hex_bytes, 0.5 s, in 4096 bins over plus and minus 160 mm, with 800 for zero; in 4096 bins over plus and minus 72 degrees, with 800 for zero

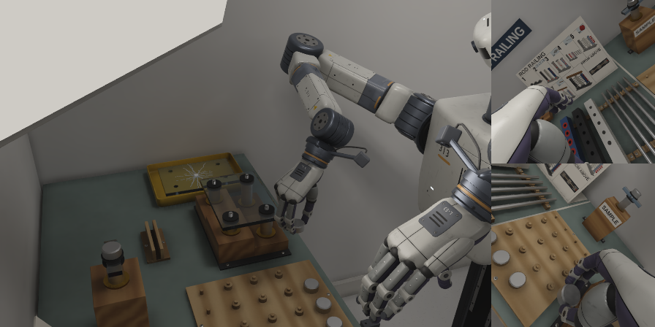R 118 660 879, 0 100 0, -77 1 -64, 27, tips 15 27 124, 24 69 125, 6 68 125, -10 41 57, -21 41 52. L 209 460 470, 0 100 0, 96 0 30, 96, tips 15 12 123, 21 -106 124, 4 -106 125, -13 -107 122, -28 -104 102. Base. Camera 1596, 0 50 87, 100 0 0

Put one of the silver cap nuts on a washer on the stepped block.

6997C871C7F580340DE077F18087F98008008008008008007F98207EF7FC80C7F4800800800800800800000800800800800800800800800800800800800800800800800800800
